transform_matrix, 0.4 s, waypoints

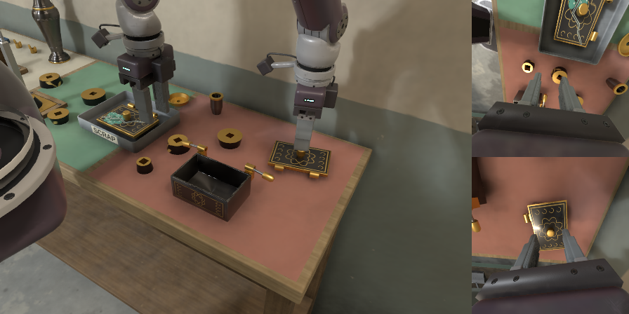R 574 -155 864, 0 -1 -100, 87 49 0, 46. L 392 75 901, 0 0 -100, 98 20 0, 36. Base. Camera 62 -437 1272, 58 52 -63, 68 -73 2
right matrix: -0.494 0.869 0.004 0.574 0.869 0.494 -0.005 -0.155 -0.007 0.001 -1.000 0.864; gripper: 0.046
left matrix: -0.205 0.979 0.004 0.392 0.979 0.205 -0.001 0.075 -0.001 0.004 -1.000 0.901; gripper: 0.036
base: 0.000 0.000 0.000

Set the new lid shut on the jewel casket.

right matrix: -0.460 0.888 0.009 0.575 0.888 0.460 0.000 -0.154 -0.004 0.008 -1.000 0.861
left matrix: -0.205 0.979 0.004 0.392 0.979 0.205 0.000 0.075 -0.001 0.004 -1.000 0.901
